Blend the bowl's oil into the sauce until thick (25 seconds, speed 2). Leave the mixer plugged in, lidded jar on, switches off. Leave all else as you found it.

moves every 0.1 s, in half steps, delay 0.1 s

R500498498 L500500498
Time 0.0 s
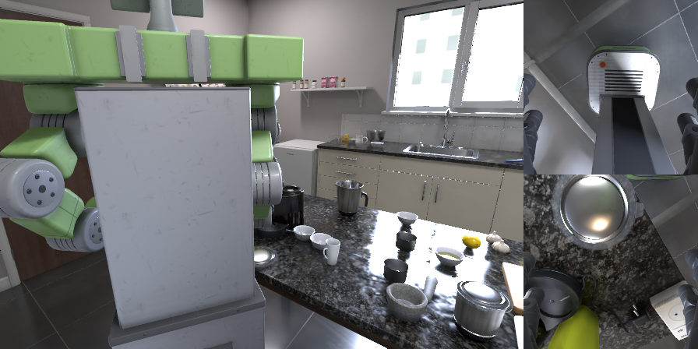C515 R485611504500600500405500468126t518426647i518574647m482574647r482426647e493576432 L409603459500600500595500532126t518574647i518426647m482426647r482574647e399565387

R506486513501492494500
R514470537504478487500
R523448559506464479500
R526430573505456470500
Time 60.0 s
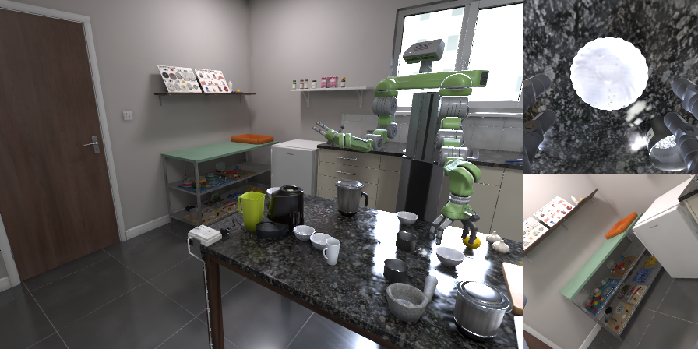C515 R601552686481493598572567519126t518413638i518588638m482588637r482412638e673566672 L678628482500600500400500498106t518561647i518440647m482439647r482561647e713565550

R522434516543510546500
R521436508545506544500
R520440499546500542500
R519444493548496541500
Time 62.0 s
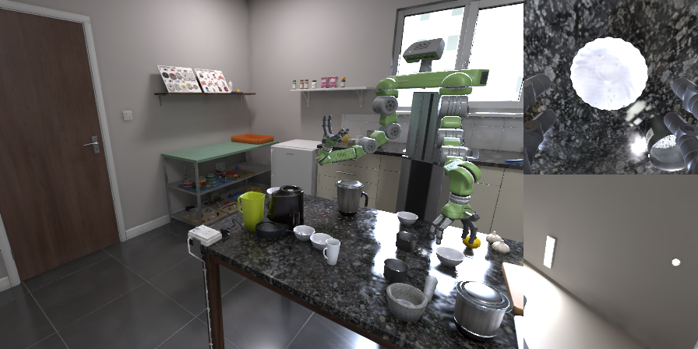C515 R607535648519409463460459582126t518412638i518588638m482588637r482412638e670573684 L678628482500600500400500498106t518561647i518440647m482439647r482561647e713564550

R487576457554472483500
R488582461554474481500
R490586466552476478500
R491592472551476476500
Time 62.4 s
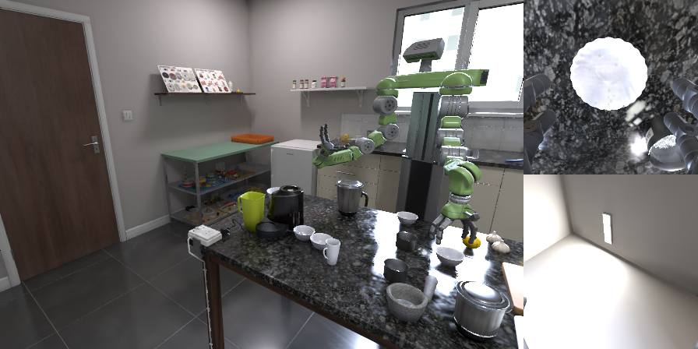C515 R604553638518427434438439550126t518412638i518588638m482588637r482412638e666574686 L678628482500600500400500498106t518561647i518440647m482439647r482561647e713564550

R492596476551478474500
R493600481551478472500
R496602485552480470500
R498604489552482470500
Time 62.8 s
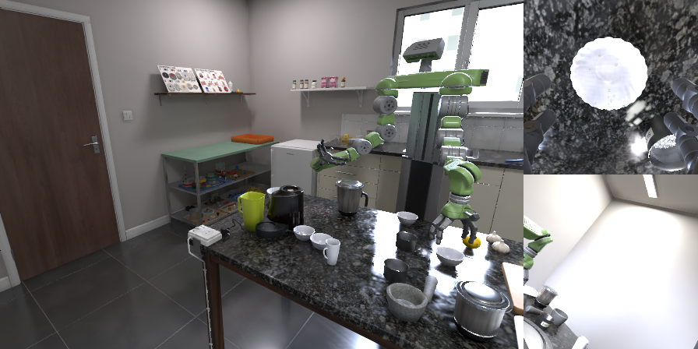C515 R602576632519452414420442514126t518412638i518588638m482588637r482412638e662576688 L678628482500600500400500498106t518561647i518440647m482439647r482561647e713564550

R501604496550482468500
R503604505548484466500
R507606509550486466500
R510604512550486466500
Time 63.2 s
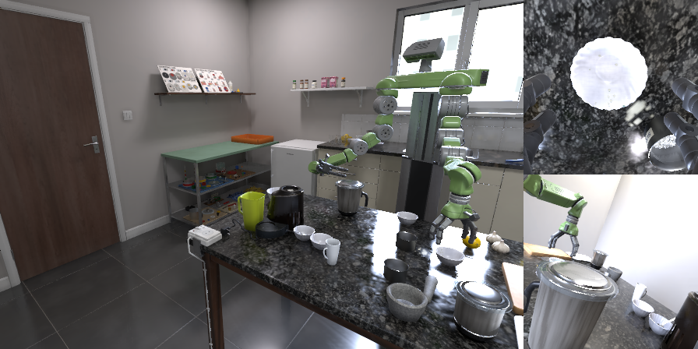C515 R602600631522481404407466485126t518412638i518588638m482588637r482412638e658577689 L678628482500600500400500498106t518561647i518440647m482439647r482561647e713564550

R510600514546486467500
R508586514539490472500
R506564511532492479500
R505536507520496487500
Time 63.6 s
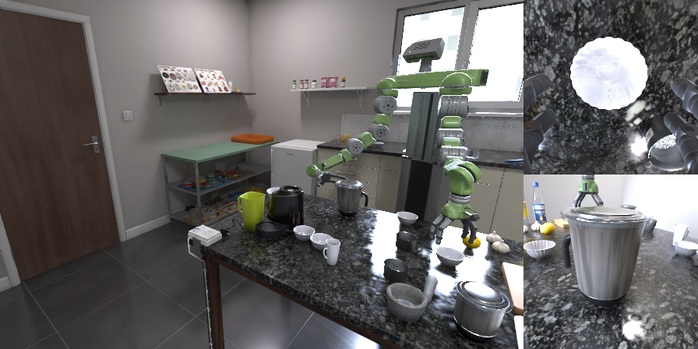C515 R604623634530507405405498470126t518412638i518588638m482588637r482412638e650576691 L678628482500600500400500498106t518561647i518440647m482439647r482561647e713564550

hold
hold
hold
hold
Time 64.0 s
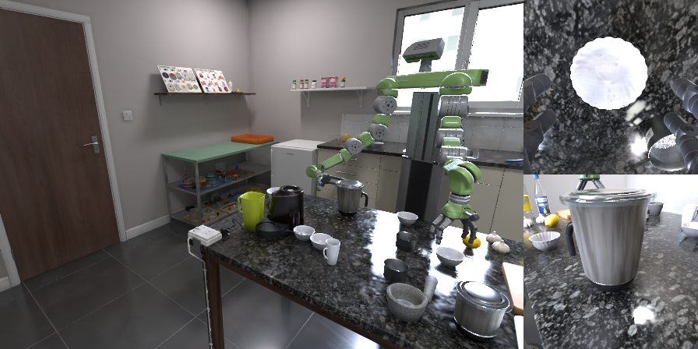C515 R604624634531510405405501469126t518412638i518588638m482588637r482412638e650575691 L678628482500600500400500498106t518561647i518440647m482439647r482561647e713564550

hold
R511508469
R523518439500498502500
R529520424
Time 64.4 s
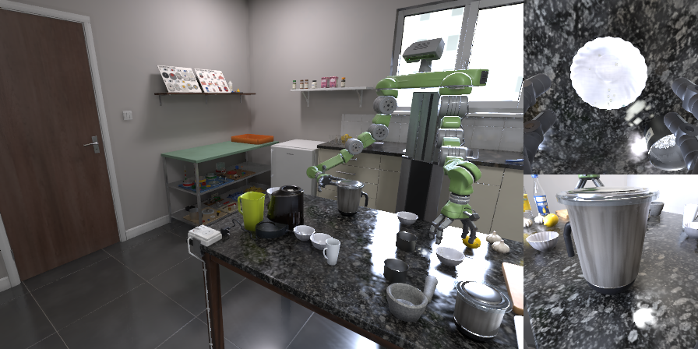C515 R606626627531510406405500468126t518412638i518588638m482588637r482412638e651576688 L678628482500600500400500498106t518561647i518440647m482439647r482561647e713564550

R529520422t500502502i500496503m500499501r500503502
R528516430t500508505i500494504m500493505r500505504
R524512441t500505503i500493504m500490507r500505504
R519508446t500505503i500493504m500495504r500506504
